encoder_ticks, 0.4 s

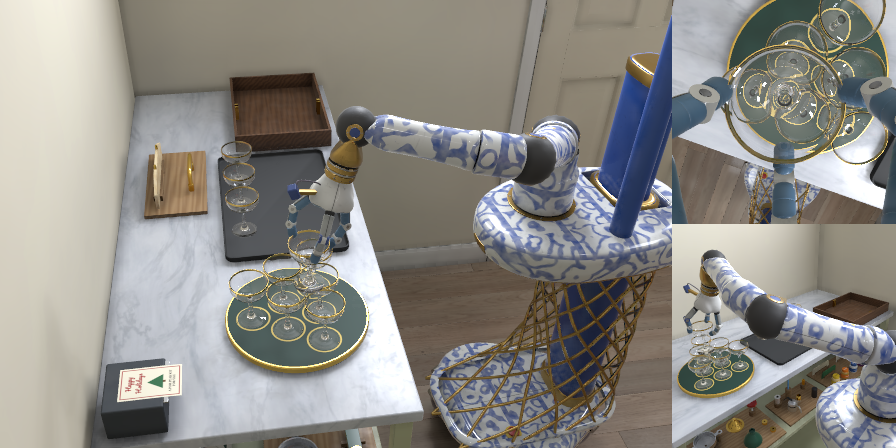R joints -56 68 -94 77 82 82 81, 656 166 235, 33 9 -94, -22 -96 -17, 71, tips 0 -49 147, 43 26 146, -27 16 146. Torso joints 587. Camera 924 1262 1135, -22 -77 -60, -96 26 1
1415,2827,983,2919,2980,2984,2975,71,0,-49,147,43,26,146,-27,16,146,587

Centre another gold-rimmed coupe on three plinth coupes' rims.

1408,2836,995,2937,2986,2967,2966,56,0,-39,146,31,16,144,-18,12,144,587
